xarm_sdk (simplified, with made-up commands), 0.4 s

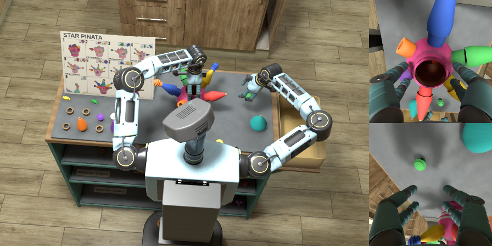R 533 -232 985, 22 33 -92, -96 23 -15, 48, tips 19 -33 131, 19 32 131, -19 32 131, -19 -32 131. L 487 7 1035, 0 0 -100, 100 8 0, 84, tips 19 50 131, 19 -50 131, -19 -50 131, -19 49 131. Base. Camera -635 45 2566, 53 -1 -85, 5 -100 4
right.set_servo_cartesian([532.9, -231.5, 984.7, -171.0, 21.8, -100.4])
right.set_gripper_position(369)
right.move_thumb(19.0, -32.6, 131.1)
right.move_index(18.6, 32.1, 130.9)
right.move_middle(-18.6, 32.1, 130.8)
right.move_ring(-18.6, -32.0, 130.9)
left.set_servo_cartesian([487.3, 6.8, 1034.5, -179.7, 0.2, 94.4])
left.set_gripper_position(638)
left.move_thumb(18.7, 50.0, 131.1)
left.move_index(18.6, -50.0, 131.3)
left.move_middle(-18.6, -50.1, 130.9)
left.move_ring(-18.6, 49.4, 130.9)
base.move(0.0, 0.0, 0.0)

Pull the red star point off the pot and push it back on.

right.set_servo_cartesian([502.1, -217.0, 1021.7, -174.6, 40.8, -96.4])
right.set_gripper_position(370)
right.move_index(18.6, 32.2, 130.6)
right.move_middle(-18.6, 32.4, 130.9)
right.move_ring(-18.6, -32.7, 131.0)
left.set_servo_cartesian([487.4, 6.7, 1034.6, -179.8, 0.2, 94.4])
left.set_gripper_position(639)
left.move_thumb(18.8, 50.2, 131.0)
left.move_index(18.6, -49.9, 131.4)
left.move_middle(-18.6, -50.4, 130.9)
left.move_ring(-18.6, 50.2, 130.6)
base.move(0.0, -0.1, 0.0)
